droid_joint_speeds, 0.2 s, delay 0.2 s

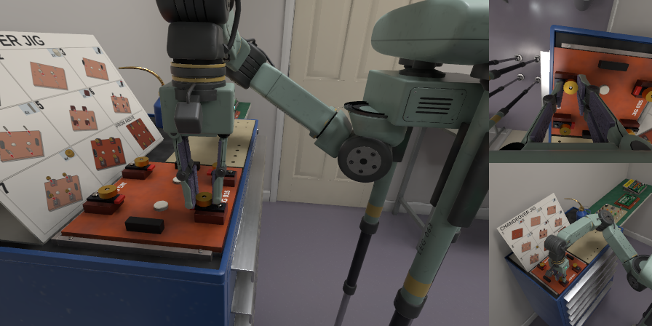R joints 20 118 -67 104 -57 103 -3, 538 271 64, 0 0 -100, 99 11 0, 23. Torso joints 574. Base. Camera 448 582 260, 9 -90 -43, -99 -11 3

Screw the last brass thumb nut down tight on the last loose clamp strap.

[-0.02, -0.04, 0.02, 0.01, -0.04, 0.03, 2.27, 0.88, 0.005, 0.000, 0.000, 0.00]
